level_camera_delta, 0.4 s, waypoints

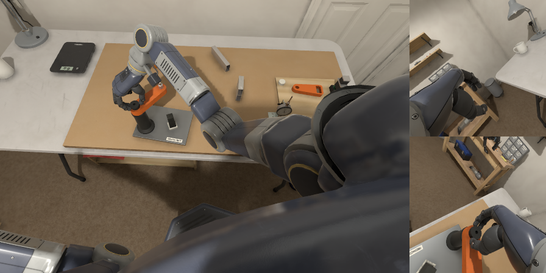R -240 542 399, -1 100 0, -93 0 -37, 28, tips 15 25 124, 23 68 125, 6 68 124, -10 40 65, -21 39 59. L -631 477 104, -45 86 24, 76 51 -40, 40, tips 15 -19 125, 24 -74 125, 6 -74 126, -10 -40 66, -21 -39 59. Base. Head -27 63. Camera 708, 0 89 45, 100 0 0

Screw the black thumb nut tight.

R500500499500590500483t504535487i498482495m499483493r500500496l501501496 L500500500500500500501t500499500i500500500m500500500r500500500l500500499 B500500500
